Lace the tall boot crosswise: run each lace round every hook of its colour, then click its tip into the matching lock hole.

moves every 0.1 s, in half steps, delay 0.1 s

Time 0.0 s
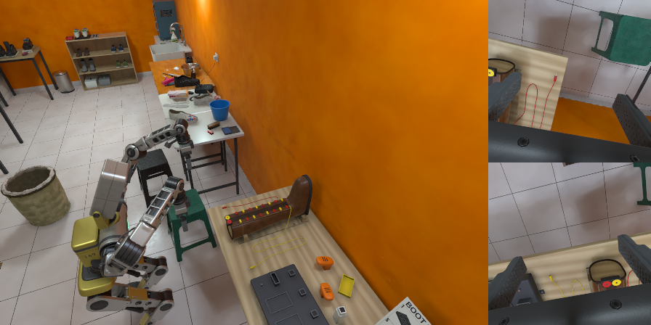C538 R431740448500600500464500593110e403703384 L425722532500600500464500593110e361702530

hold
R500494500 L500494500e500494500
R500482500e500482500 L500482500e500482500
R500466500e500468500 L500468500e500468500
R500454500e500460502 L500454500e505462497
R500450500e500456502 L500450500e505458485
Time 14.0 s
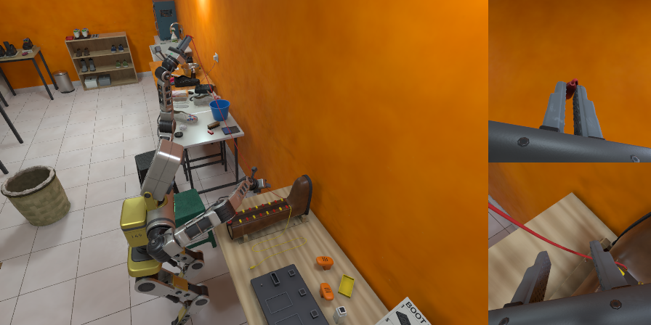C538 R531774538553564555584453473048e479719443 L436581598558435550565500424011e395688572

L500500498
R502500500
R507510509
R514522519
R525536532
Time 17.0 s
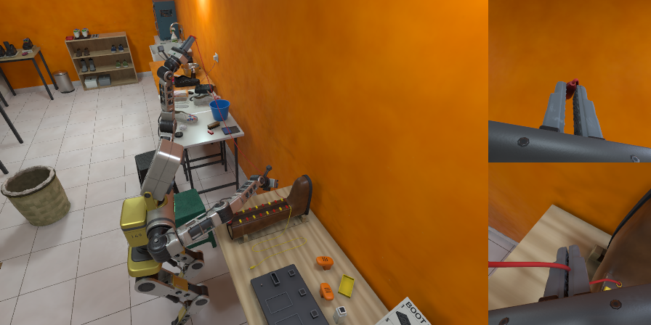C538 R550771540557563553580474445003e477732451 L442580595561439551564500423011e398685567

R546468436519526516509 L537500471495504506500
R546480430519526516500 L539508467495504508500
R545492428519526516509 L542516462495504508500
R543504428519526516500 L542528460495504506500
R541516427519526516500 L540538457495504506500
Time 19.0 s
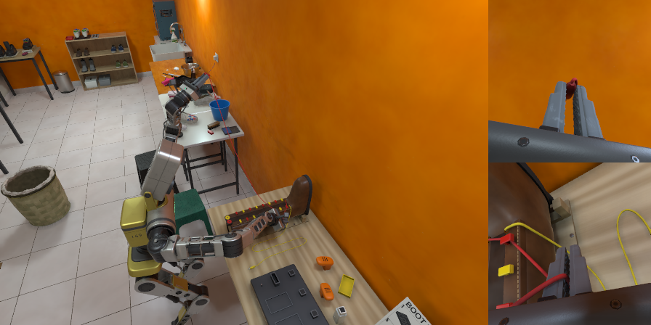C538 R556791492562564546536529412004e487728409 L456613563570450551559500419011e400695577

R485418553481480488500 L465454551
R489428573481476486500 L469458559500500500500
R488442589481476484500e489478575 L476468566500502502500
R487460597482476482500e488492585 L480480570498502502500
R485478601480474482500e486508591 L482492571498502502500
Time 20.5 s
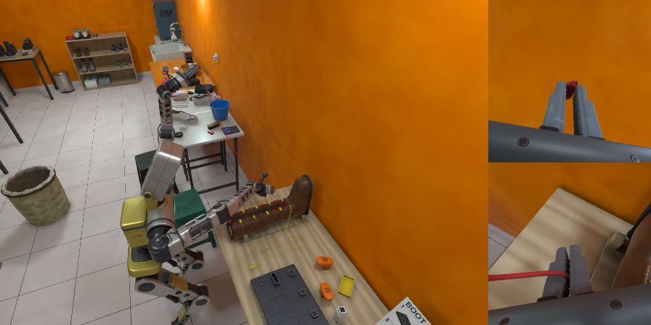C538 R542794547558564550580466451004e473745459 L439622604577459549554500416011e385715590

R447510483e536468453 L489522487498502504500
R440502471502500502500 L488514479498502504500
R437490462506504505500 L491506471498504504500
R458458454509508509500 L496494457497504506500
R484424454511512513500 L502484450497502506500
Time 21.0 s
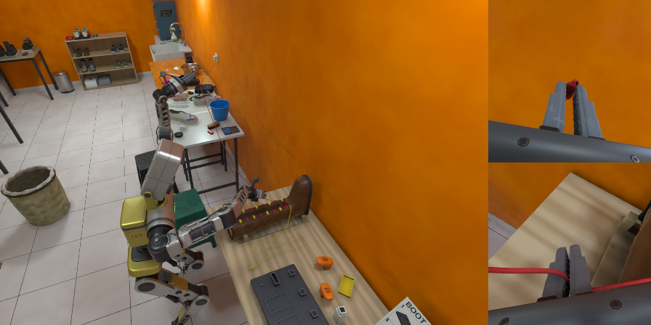C538 R528794540557564552581468450004e481733444 L437626598580463548551500414011e384714590

R513414449513518515500 L511478445496502504500
R535420441515522515500e509454441 L517476441496502504500e532458479
R549432428517524514500e510464433 L526478436498502504500e532456475
R554446418519524516500e511478425 L534480431498502504500
R556466413520526518500e511490425 L539490427498504504500
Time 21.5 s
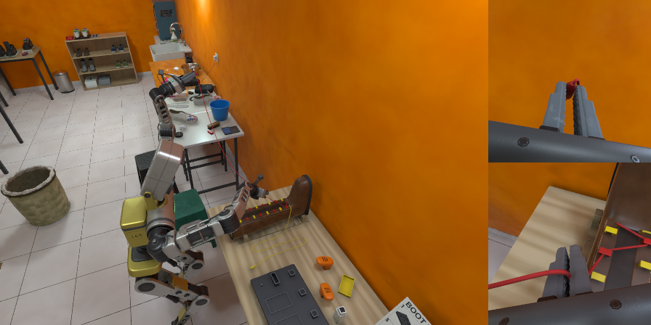C538 R536774523558564550572487432003e485722426 L442620582582468547550500413011e391702584

R556480413521528516500 L541502425498504504500
R552498416521528516500 L545518426498502504500
R550514416521526516500 L545532424500502504500
R543532420521526516500 L543546426499504506500
R537548425521528516500 L541556429497504506500
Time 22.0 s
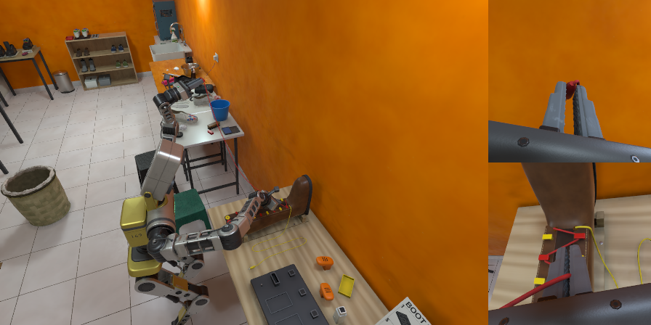C538 R550773500560564548553513416004e487726408 L454625561585472545547500412011e398697579

R528564434519526516500e502532460 L534564435497504506500
R523576444515524513500 L525568442498502504500
R510580461511520509500 L514564453498502504500
R496578474509516507500 L506556460497504506500e502502500
R468554477506512505500 L493544471497504506500
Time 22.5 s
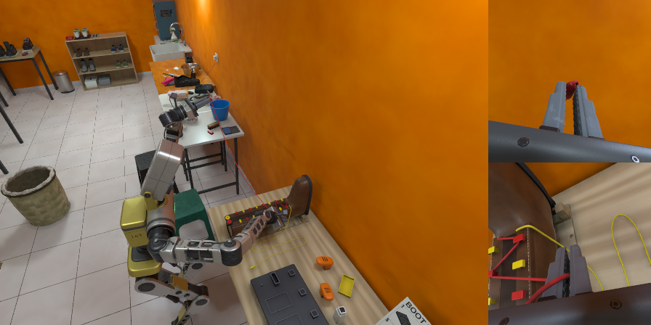C538 R556791487562564545531532411004e488738401 L461642545587477543545500410011e402697579

R440526477 L482530482497502506500
R425504483496502498500 L474514494497502506500
R422490493492500495500e494488477 L472500503497504506500
R441460507488496495500e497466494 L468484519498504504500
R462428519487492493500e499448514 L465470531498502504500
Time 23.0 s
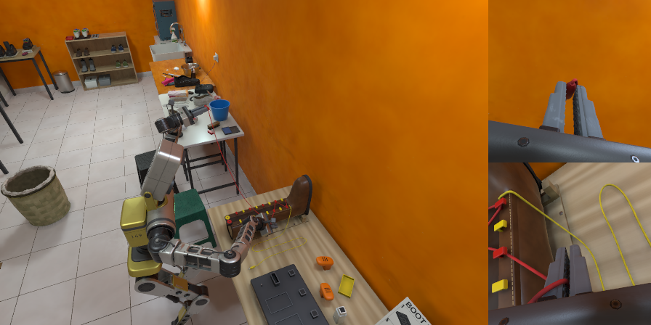C538 R539794484565564541528531409004e486737394 L455647543589482541542500409011e399698580

R478416540483488490500e501438536 L468460541498502504500
R487420557481486490500e501440554 L469456551498502504500
R489432577481484490500e501450574 L472462564498502504500
R490448585481484488500e498460584 L476468566500502504500
R493470560487490491500e499482560 L484482543500502502500
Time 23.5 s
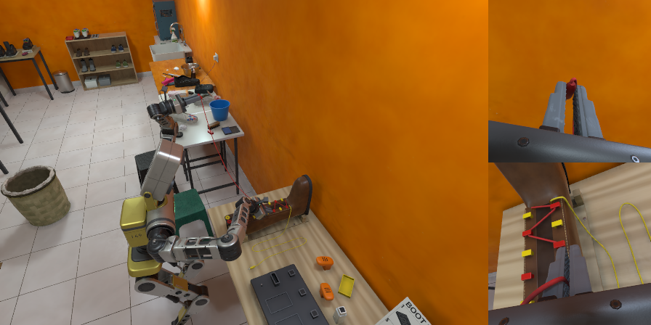C538 R535773498566565539540513409003e486723410 L446637557591487539540500408011e394700582

Re500498522 L495494514
L500498498500500500500
L500500498
hold
hold
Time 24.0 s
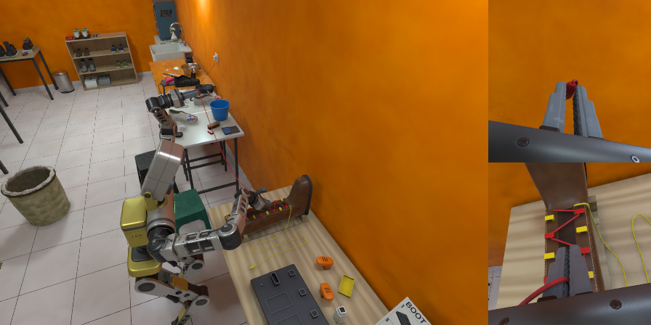C538 R534771503567564538543508410003e486722413 L445635561591488539539500408011e393700582

hold
hold
R492492543490492495500 L493498532500502502500
R484490585479484488500 L486500561498502504500
R481500601475482486500 L483514577498502504500
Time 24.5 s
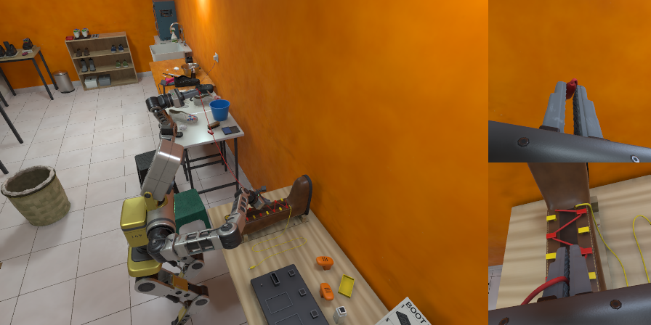C538 R534771509567564538547503412004e485722422 L445635565592489538538500408011e392702584

R479514595475482486500e477500602 L486524567498504504500
R478534584475482488500 L487534555497502506500
R475548578477482488500 L485544551497502506500
R476564566479484490500 L484550541500504504500
R477574554483486490500 L483554531499504506500
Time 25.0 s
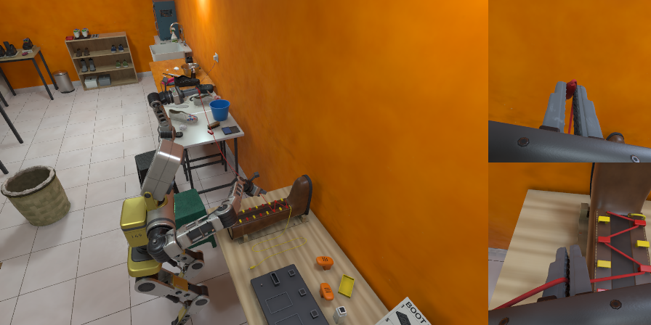C538 R529779532569564534559477423004e479728447 L441644582593494536536500407011e385715590

R479578534487490493500 L482552518497502506500
R475574514488494495500 L483546509497502506500
R457550492 L482536494497504506500
R436522474498502500500 L481528484497504506500
R432502458502506502500 L482514474497502506500
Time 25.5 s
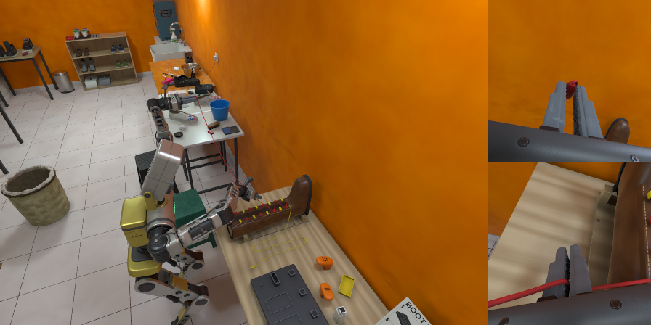C538 R521796536570564531562466429004e478734451 L436656584594499533533500406011e380724593

R438488452506510503500e511464471 L489502467497502506500
R460454456512514505500e509454465 L496492457497502506500
R485424461513516507500e508448457 L502484452497504508500e515456487
R512416457515520509500 L511476447497504508500
R529422448519522508500 L517474441499502506500
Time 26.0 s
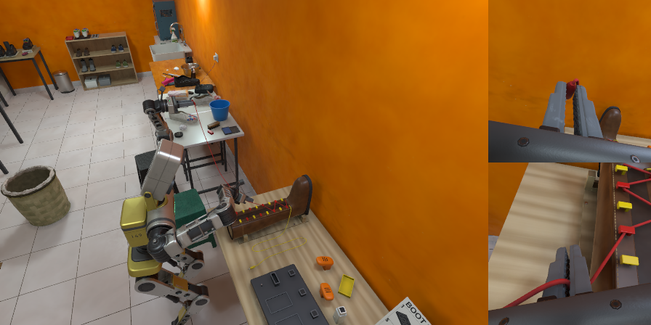C538 R512784524571564529555475420004e481722439 L435655573595506530530500405011e384714590

R542434436521522508500 L526478436499502506500
R549446424523522510500 L532484433497504506500
R552464418523524510500 L539494429497504506500
R552482414523526508500e509498419 L545506428499502506500
R552500414525528508500e507508420 L547522426499502506500
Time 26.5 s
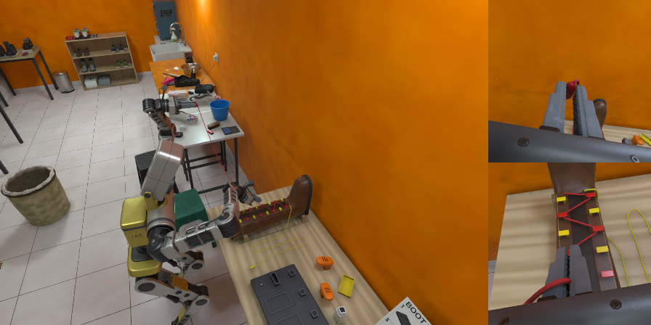C538 R525771504572564527537498407004e485719417 L443651555595512528528500404011e393701583

R550516418527526510500e507524426 L545536426497504506500
R541536421525526510500e504532430 L543550426497504506500
R533550427523524508500 L541560429497504508500
R528564436522522506500 L534566435499504508500
R521576448520520506500 L525568442499504506500e519494492
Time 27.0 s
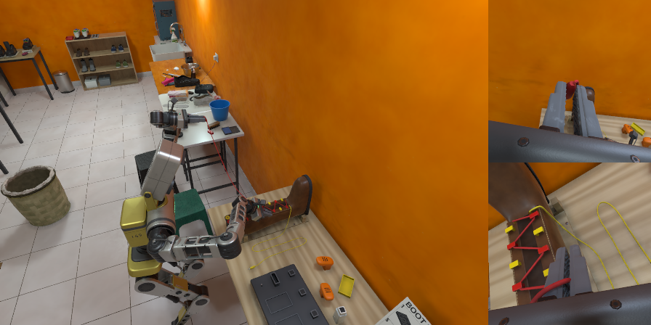C538 R536779484573564525513524404004e486728399 L455664535595519525525500403011e402697578

R509580463514518505500 L514562451497504506500e497492494
R492574475510514505500 L501556462497504508500e490492495
R464550477506508503500 L490542473497504508500e494494497
R436522480502504500500 L482528482499504508500e496496498
R423504487496500500500 L472512494499502506500
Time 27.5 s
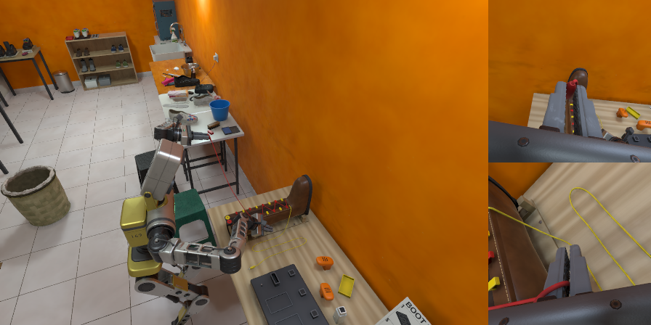C538 R533796475573564523499535406004e486738394 L457679524594525521522500402011e401695577

R424488495492496499500 L469496507497502506500
R443454509488492497500e499462512 L468480519497504508500
R464424523484490497500e499442528 L467468531499504508500
R480414542480486496500e498436544 L468462545499502506500
R488420561478484494500 L469458553499502506500
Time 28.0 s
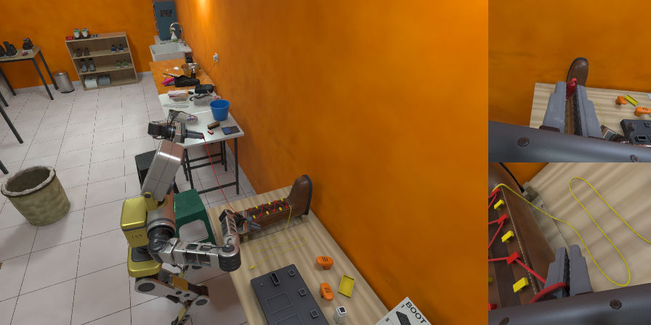C538 R518784478574564521505525403004e486727399 L449675529593532518519500402011e396697580

R489434577476482494500 L472462562499502506500
R488446591476482494500 L476468570499502506500
R483464599474480494500 L479482572499504506500
R481482603472478494500e485480605 L482496571499504506500
R481500603472478494500e479488605 L486510569499504506500
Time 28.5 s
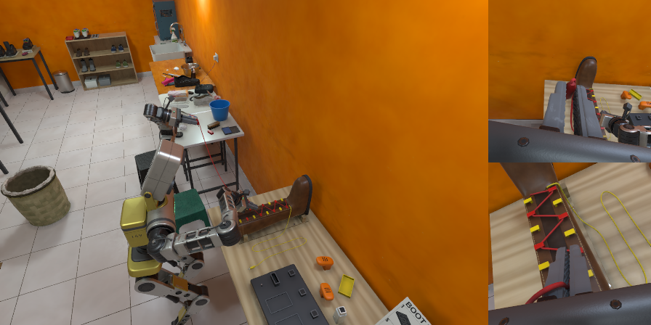C538 R516771501574564518522502402003e484719424 L442667547591538515516500401011e391704585

R479514599474478494500 L488522565497504508500
R474532590474478494500 L487534557497504508500
R473548580474478494500 L488544549499502506500
R474564570478480494500 L486550541499502506500
R477574558480484496500 L483552531499504508500
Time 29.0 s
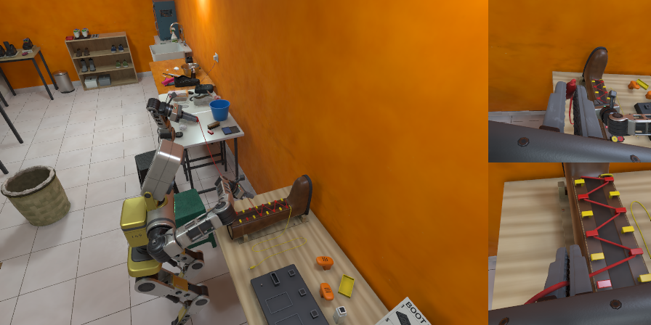C538 R511779524575564516539477411004e478725448 L438676563589543511513500401011e384717591

R477578536484488497500 L482550518499504508500
R472572516488490497500 L481544506499504508500
R454550494 L482536494499504508500
R436522476 L483528484499504506500
R431502462502504502500 L484514474499504506500
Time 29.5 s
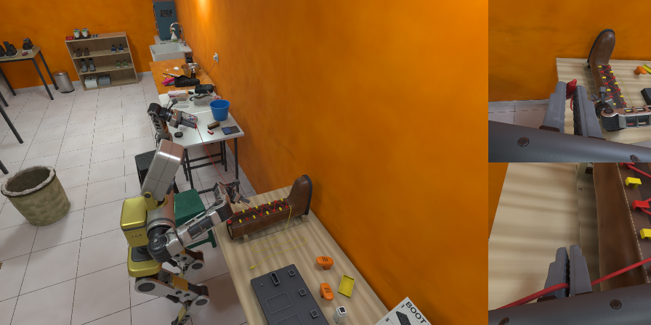C538 R503796527576564515545466417004e476732454 L434688565586550508509500400011e379725593

R436486456506510503500 L487502467499504508500
R458454456510514503500e506462476 L496490457499504508500e513466493
R481422462514516503500e509448463 L502482452499504506500
R508414459518518506500e515452447 L509476447499504506500
R524422452520520506500 L519474441499504508500
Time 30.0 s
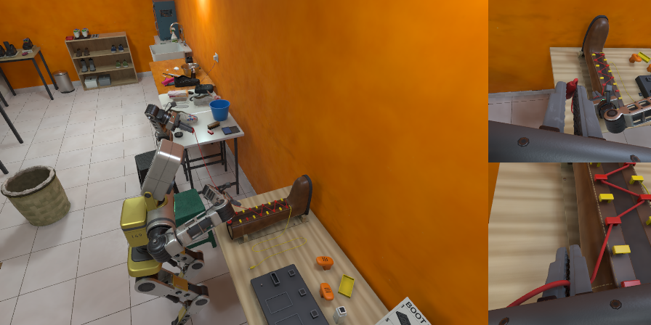C538 R494784515576564513536475410004e479722444 L432687554583555504505500400011e384715590

R540434437522522504500 L528478436499506506500
R549448426524522504500 L534484433500506504500
R552466418526524504500 L540494431499504506500
R552482416526526504500 L545504428499504506500
R552502416526526504500 L545520426500504504500e532468475
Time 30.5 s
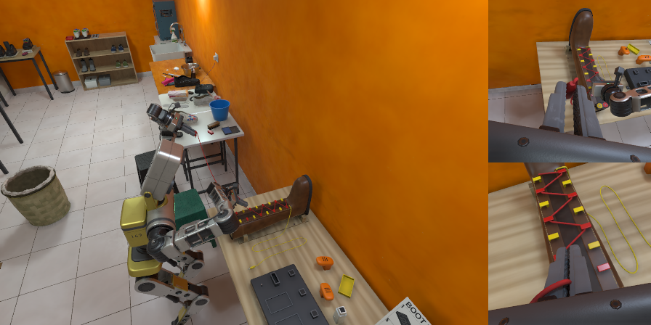C538 R506771496576565511516499401004e485718419 L441683536580561500501500400011e395702583

R547516420526526504500 L545534424500504504500e530476479
R539534423526526504500 L545548426499504506500e536482479
R533550429526524504500e502534430 L543560428501506506500e538486481
R528564438522522504500 L536566435501506506500
R521576448518518504500 L525568442499504506500
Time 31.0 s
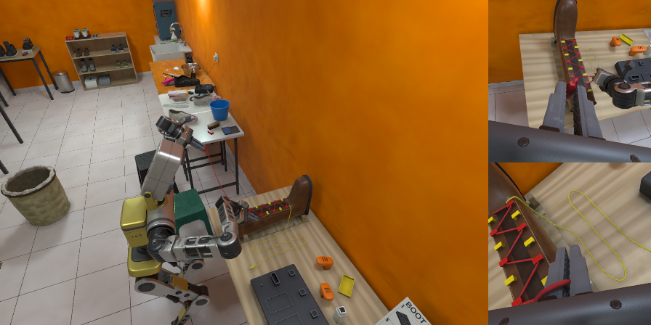C538 R518779475575565509492524403004e486727399 L454695516576565498496501400011e405697578

R507580463514514503500 L514564451499504506500
R492574475512510503500 L504556458499504506500
R464550479e499528488 L493544469499504506500
R438522478e499508494 L484532480499506506500e502500498
R423500485496498502500e502498504 L475514492499506506500
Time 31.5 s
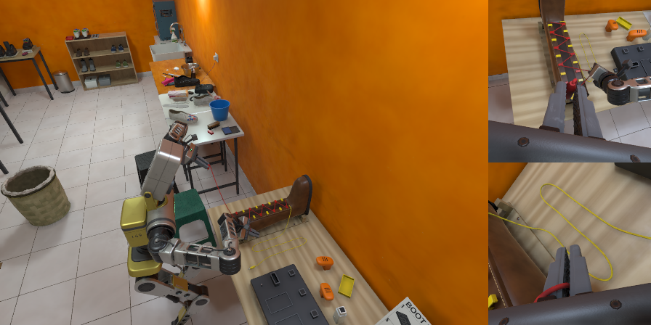C538 R515796467575566509482533408004e486737394 L455711504572569495493500400011e410697575

R424486495492494501500e505488514 L469498505501504506500
R443456509488490501500e501470528 L468484519501504506500
R463424527484486499500e501448532 L469468531499504506500
R478416546480482498500e498440548 L468460545501504506500
R488422563480480498500 L469456555501504506500
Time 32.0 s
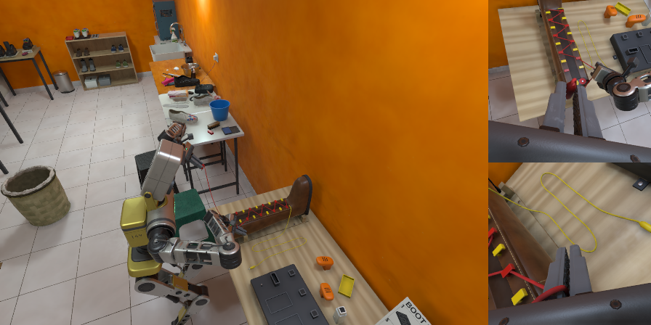C538 R500784469574566509490524404004e487728402 L447707509568573492488500401011e404698579

R489432581478480498500 L472458566501502506500
R486446587478480498500 L476466566502502504500
R489470559486486499500 L486482543500502502500
R494488522
hold
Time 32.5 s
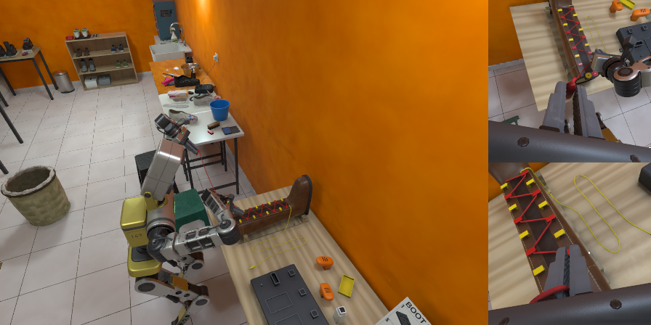C538 R498772487574567508504508400003e485720417 L441699524565575490486499401011e399703583

L500500498
hold
hold
R492494543488490501500 L493498530502502502500
R484490587478478500500 L484498563502504504500e464532523
